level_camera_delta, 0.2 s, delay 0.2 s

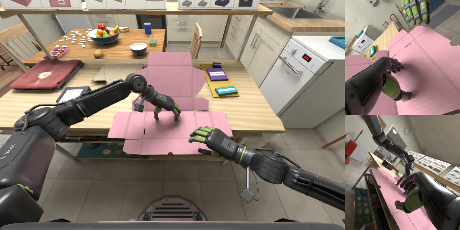R 90 442 226, -55 74 39, -61 -67 42, 41, tips 15 19 124, 21 75 125, 4 75 125, -12 76 122, -27 78 109. L -28 485 389, 1 100 1, -100 1 -3, 74, tips 15 -2 124, 21 -91 125, 4 -90 125, -12 -92 122, -27 -91 109. Base. Head 0 50. Camera 1301, 0 77 64, 100 0 0

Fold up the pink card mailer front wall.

R470523470516505521499t500501500i500499500m500499500r500500500l500500500 L498511498499500499497t501496501m499498501r500499500l499499499 B500500500
